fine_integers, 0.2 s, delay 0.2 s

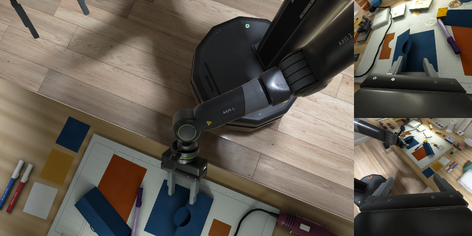R 606 -72 267, -5 77 -63, 98 16 12, 110. L 503 384 32, 35 71 -61, 66 -65 -37, 55. Camera 504 357 953, -7 -18 -98, -92 39 0
60552,-7204,26694,-15135,-18804,-8461,11000,50272,38371,3170,-22499,-7192,-8080,5463

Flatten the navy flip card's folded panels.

60596,-7200,26685,-15147,-18807,-8455,11000,50535,38086,2400,-23083,-8169,-8983,4966
